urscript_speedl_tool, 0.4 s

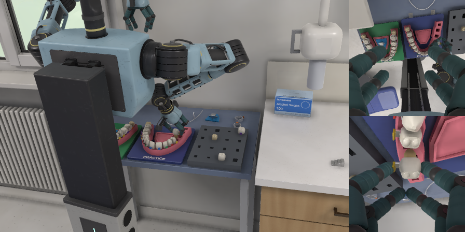R -48 820 1309, 26 90 36, -80 0 60, 29, tips 18 -23 131, 19 23 131, -19 7 128, -19 -10 128. L -170 432 1471, 0 100 0, 92 0 -40, 50, tips 19 33 131, 19 -33 131, -19 -33 131, -19 33 131. Base. Camera 913, -4 50 86, 100 8 0

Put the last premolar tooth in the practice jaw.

speedl(in_tool([0.010, -0.001, 0.020, -0.01, 0.06, 0.00]), a=5) # right
rq_move(223) # right
set_thumb([0.000, 0.000, 0.000]) # right
set_index([0.000, 0.000, 0.000]) # right
set_middle([0.000, 0.000, 0.000]) # right
set_ring([0.000, 0.000, 0.000]) # right
speedl(in_tool([0.000, 0.000, 0.000, 0.00, 0.00, 0.00]), a=5) # left
rq_move(140) # left
set_thumb([0.000, 0.000, 0.000]) # left
set_index([0.000, 0.000, 0.000]) # left
set_middle([0.000, 0.000, 0.000]) # left
set_ring([0.000, 0.000, 0.000]) # left
set_base([0.000, 0.000, 0.000])
